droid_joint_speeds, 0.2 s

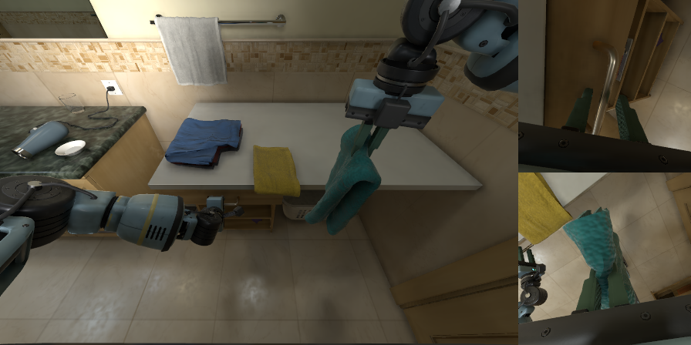R joints 146 43 -94 104 -69 98 -98, 480 -201 1044, 0 0 -100, -33 -94 0, 10. L joints 108 28 -122 100 11 -63 24, 591 145 689, 77 0 -64, -64 0 -77, 33. Torso joints 356. Base. Head 0 46. Camera 212 0 1258, 70 0 -72, 0 -100 0

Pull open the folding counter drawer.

[0.00, 0.00, 0.00, 0.00, 0.00, 0.00, 0.00, 0.95, -0.02, -0.02, 0.00, -0.05, 0.00, 0.03, 0.00, 0.70, 0.000, 0.000, 0.000, 0.00, 0.00, 0.00]
